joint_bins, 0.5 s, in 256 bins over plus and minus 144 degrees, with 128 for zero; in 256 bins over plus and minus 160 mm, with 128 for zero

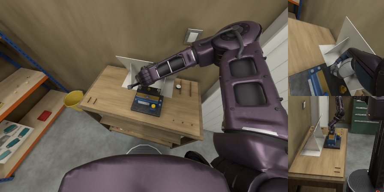R joints 104 18 -125 112 46 -53 99, 486 27 192, 0 0 -100, 95 31 0, 3, tips 11 30 104, 13 52 105, 5 37 58, -9 34 52, -18 33 47. Torso joints 785. Base. Head 0 57. Camera 121 -2 653, 54 0 -84, 0 -100 0

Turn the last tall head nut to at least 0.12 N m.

126 125 131 127 132 118 137 0 130 129 127 128 128 128 128 128 126 128 128 126 128 129 127 128 128 128 128 128 128
